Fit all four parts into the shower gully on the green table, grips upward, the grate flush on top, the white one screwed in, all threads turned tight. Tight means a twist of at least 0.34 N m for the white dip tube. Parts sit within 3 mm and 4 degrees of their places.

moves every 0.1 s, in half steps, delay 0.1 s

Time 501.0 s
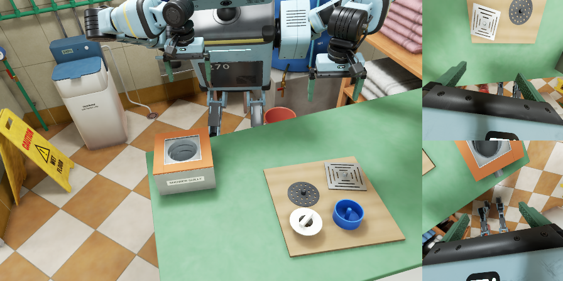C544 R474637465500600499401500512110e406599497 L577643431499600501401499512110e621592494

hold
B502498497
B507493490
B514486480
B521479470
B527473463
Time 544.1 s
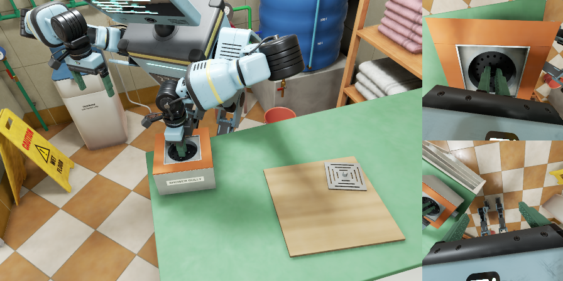C544 R399637459500600499411500545110e345599512 L464680426500600500513500599012e538603426

L500502500500500500516
hold
hold
hold
L500488500499500502504
L500466500
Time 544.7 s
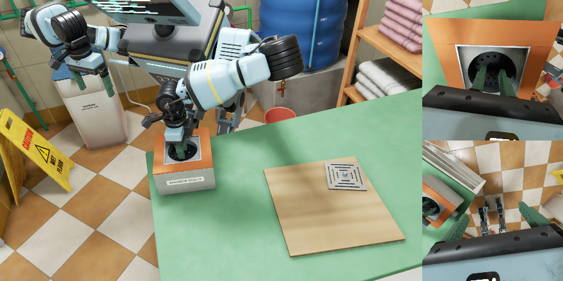C544 R399637459500600499411500545110e345599512 L464680426500600500513500599032e538603426

L518450497500500500500
L551446490
L581460485e587518528
L603484481e600540530
L612500479e603554535
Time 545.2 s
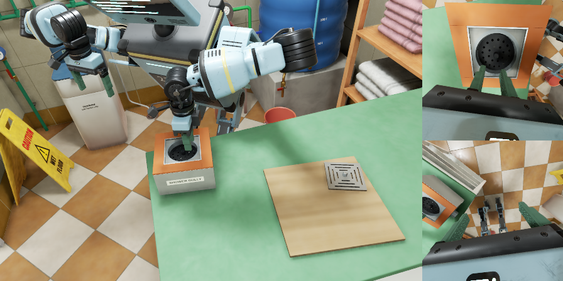C544 R399637459500600499411500545110e345599512 L477669424499600500513500599032e556605433

L612506479e603564542
L613508481e597574548
L613510481e585580551
L615512480
L613514481
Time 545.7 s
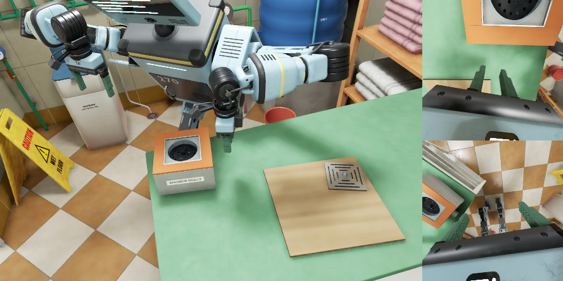C544 R399637459500600499411500545110e345599512 L504670419499600500513500599032e577621443

L613514481
L612514479499498496500
L614514478
L614514478e520576548
L613516481501500498500e518554549
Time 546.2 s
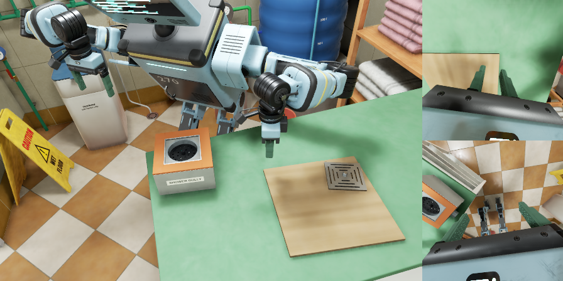C544 R399637459500600499411500545110e345599512 L533674414499600500513500599032e590646458

L613516481e518528551
L615514480e518512549
L614512478e513510540
L612514479e512500534
L612514477e513484532
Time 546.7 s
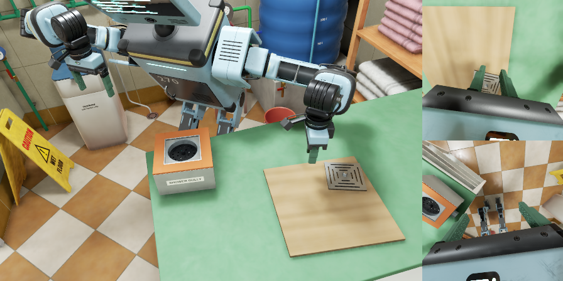C544 R399637459500600499411500545110e345599512 L563678409499600500513500599032e595655471

L606520478499500498500e511478526
L590528481e508482521
L565534486e505486511
L537538492
L515534496
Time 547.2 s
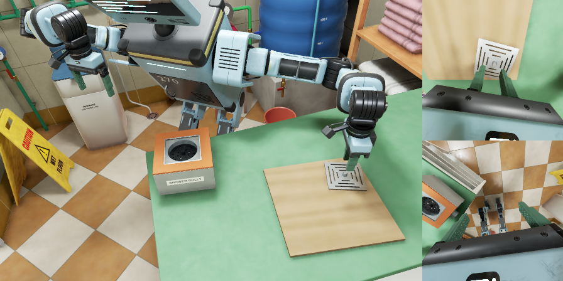C544 R399637459500600499411500545110e345599512 L588684404499600500513500599032e597652477

L503520497
L501510498
L499506498
hold
hold
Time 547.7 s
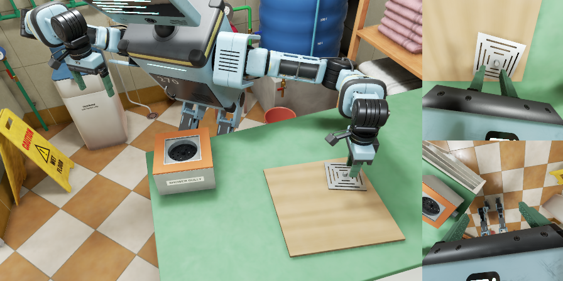C544 R399637459500600499411500545110e346599512 L590690404500600500513500599032e598652478

hold
hold
L491504507
L485510513
L487518512
L491526507
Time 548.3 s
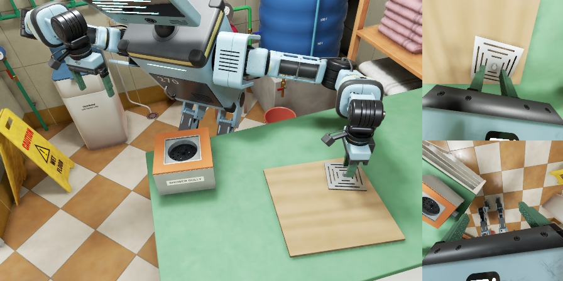C544 R399637459500600499411500545110e346599512 L588692406500600500513500599032e598653480

L497526503
L498520501
L500510500
L500504500
hold
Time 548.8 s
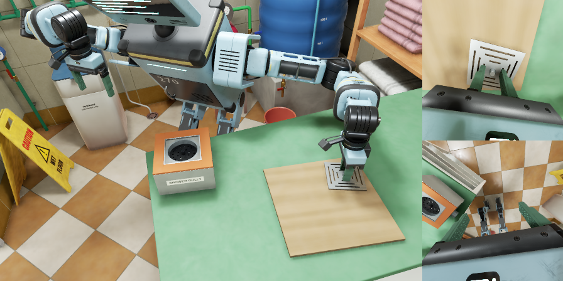C544 R399637459500600499411500545110e346599512 L587696406500600500513500599032e598654481

L500500500500500500468
hold
hold
hold
hold
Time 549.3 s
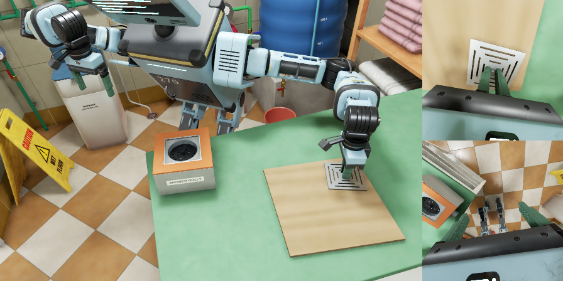C544 R399637459500600499411500545110e346599512 L587696406500600500513500599012e598654481

hold
L494478500
L484456502
L456442506500498500500
L429444512500496500500
L409452515500496500500
